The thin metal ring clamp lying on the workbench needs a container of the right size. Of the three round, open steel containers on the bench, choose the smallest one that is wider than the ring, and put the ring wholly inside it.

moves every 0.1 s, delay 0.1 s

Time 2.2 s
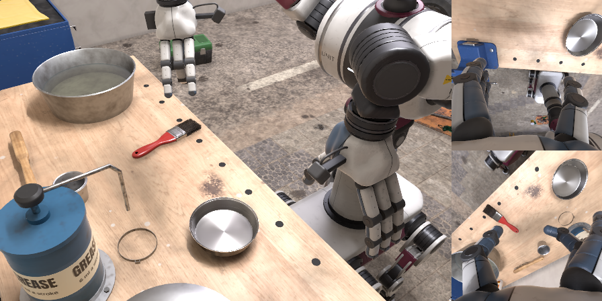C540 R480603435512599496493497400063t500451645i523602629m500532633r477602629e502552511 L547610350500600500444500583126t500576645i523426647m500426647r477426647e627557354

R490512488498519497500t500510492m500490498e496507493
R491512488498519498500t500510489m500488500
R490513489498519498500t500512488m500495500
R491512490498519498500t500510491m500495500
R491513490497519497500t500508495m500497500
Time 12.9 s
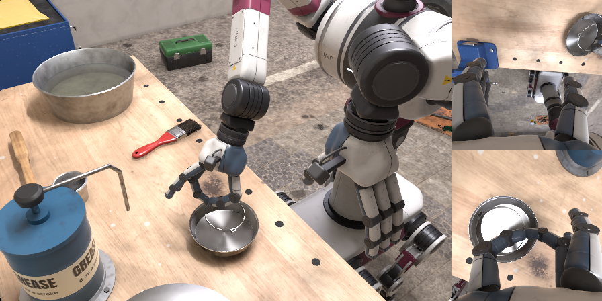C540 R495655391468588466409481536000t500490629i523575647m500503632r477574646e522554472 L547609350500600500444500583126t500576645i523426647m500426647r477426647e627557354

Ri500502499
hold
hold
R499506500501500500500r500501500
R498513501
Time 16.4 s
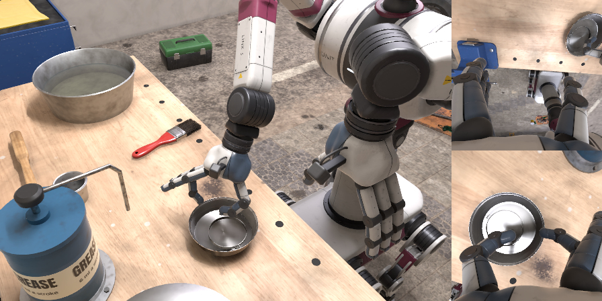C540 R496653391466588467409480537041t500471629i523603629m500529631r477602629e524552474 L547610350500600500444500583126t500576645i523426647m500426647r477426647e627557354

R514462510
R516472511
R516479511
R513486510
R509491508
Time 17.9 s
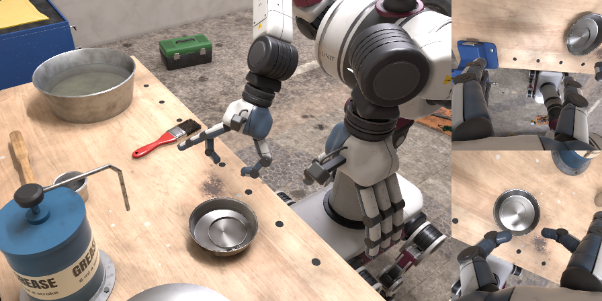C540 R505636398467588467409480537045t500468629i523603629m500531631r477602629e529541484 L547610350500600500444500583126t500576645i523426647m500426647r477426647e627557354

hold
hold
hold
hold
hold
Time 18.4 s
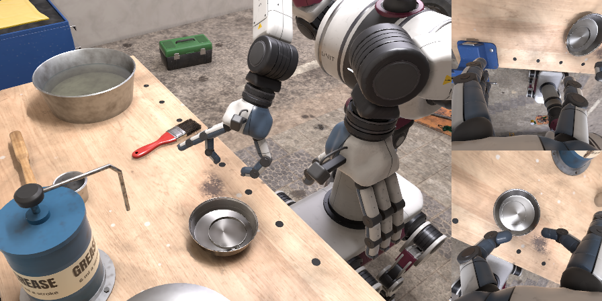C540 R505636398467588467409480537045t500468629i523603629m500531631r477602629e529541484 L547610350500600500444500583126t500576645i523426647m500426647r477426647e627557354

done
